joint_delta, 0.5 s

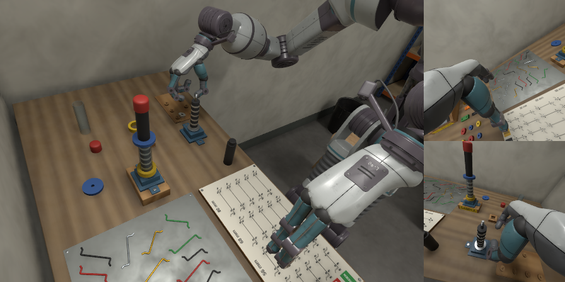R joints -3 37 24 129 53 -77 22, 486 -403 120, 5 34 -94, 99 -12 1, 19, tips 24 31 133, 25 86 135, 9 54 93. L joints 65 47 -49 132 41 -99 62, 584 143 256, 0 0 -100, -100 0 0, 119, tips 21 13 152, 30 -130 154, 6 -130 154. Torso joints 539. Base. Camera 874 216 644, -46 -56 -69, -83 55 11

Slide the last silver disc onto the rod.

R462405508525302519627501t500500500i500500500m500500500 B500500500
